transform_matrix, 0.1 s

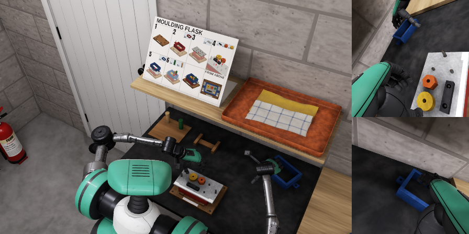R 653 -283 857, 5 21 -98, 97 -24 0, 96, tips 15 -36 107, 21 130 107, 4 130 108, -13 131 104, -30 123 86. L 472 -12 901, 1 -2 -100, -71 71 -2, 51, tips 15 -14 124, 21 -79 125, 4 -80 125, -13 -77 122, -28 -80 110. Base. Camera -335 -493 2186, 58 41 -70, 54 -84 -4
right matrix: 0.231 0.971 0.054 0.653 0.947 -0.238 0.214 -0.283 0.221 0.001 -0.975 0.857; gripper: 0.096; thumb: 0.015 -0.036 0.107; index: 0.021 0.130 0.107; middle: 0.004 0.130 0.108; ring: -0.013 0.131 0.104; little: -0.030 0.123 0.086
left matrix: -0.706 -0.708 0.013 0.472 -0.708 0.706 -0.016 -0.012 0.002 -0.020 -1.000 0.901; gripper: 0.051; thumb: 0.015 -0.014 0.124; index: 0.021 -0.079 0.125; middle: 0.004 -0.080 0.125; ring: -0.013 -0.077 0.122; little: -0.028 -0.080 0.110
base: 0.000 0.000 0.000

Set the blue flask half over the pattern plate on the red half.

right matrix: 0.329 0.944 0.033 0.702 0.936 -0.331 0.117 -0.319 0.121 -0.008 -0.993 0.847; middle: 0.004 0.131 0.108; little: -0.030 0.125 0.083
left matrix: -0.707 -0.708 0.006 0.484 -0.708 0.707 -0.009 0.045 0.002 -0.010 -1.000 0.913; gripper: 0.053; thumb: 0.015 -0.012 0.124; index: 0.021 -0.081 0.125; middle: 0.004 -0.081 0.125; ring: -0.013 -0.081 0.122; little: -0.027 -0.083 0.109
